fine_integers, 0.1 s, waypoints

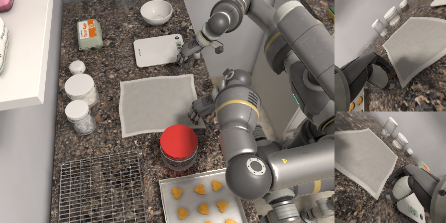R 508 -302 69, 0 0 -100, 100 -6 0, 25, tips 13 21 104, 18 58 105, 3 59 105, -10 59 102, -23 61 92. L 517 -69 69, 0 0 -100, -100 6 0, 26, tips 13 -20 104, 18 -58 105, 3 -59 105, -10 -59 102, -23 -61 92. Camera 688 432 871, -6 -56 -83, -98 17 -4
50788,-30230,6926,22836,21492,-3,2540,1272,2054,10421,1762,5820,10498,341,5890,10503,-1041,5900,10224,-2310,6072,9176,51748,-6909,6896,21548,-22825,61,2605,1255,-1987,10428,1758,-5821,10536,346,-5884,10525,-1041,-5884,10219,-2272,-6112,9164

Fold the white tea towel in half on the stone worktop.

50773,-30235,5431,22839,21490,-5,2568,1264,1989,10398,1760,5827,10496,344,5898,10506,-1045,5875,10228,-2300,6150,9172,51730,-6915,5424,21547,-22827,56,2514,1275,-2042,10450,1754,-5745,10534,350,-5877,10529,-1043,-5877,10223,-2277,-6093,9164
